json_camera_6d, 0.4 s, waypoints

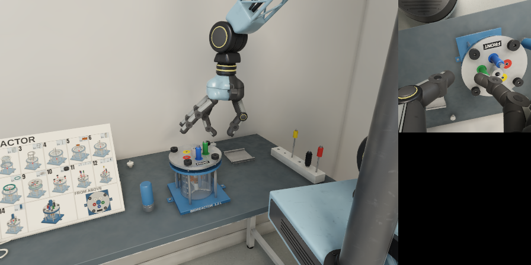R 74 -9 781, -3 93 37, -99 1 -10, 32, tips 0 -29 176, 30 124 157, 0 27 178, -30 124 157. Base. Camera 535, -4 -93 -37
{"arm": {"position": [0.074, -0.009, 0.781], "rotation": [0.099, 0.368, -0.925, -0.995, 0.009, -0.102], "gripper": 0.032, "thumb": [0.000, -0.029, 0.176], "index": [0.030, 0.124, 0.157], "middle": [0.000, 0.027, 0.178], "ring": [-0.030, 0.124, 0.157]}, "base": [0.000, 0.000, 0.000]}

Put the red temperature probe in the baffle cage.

{"arm": {"position": [0.221, -0.011, 0.816], "rotation": [0.097, 0.366, -0.926, -0.995, 0.015, -0.098], "gripper": 0.032, "thumb": [0.000, -0.029, 0.176], "index": [0.030, 0.124, 0.157], "middle": [0.000, 0.027, 0.178], "ring": [-0.030, 0.124, 0.157]}, "base": [0.000, 0.000, 0.000]}
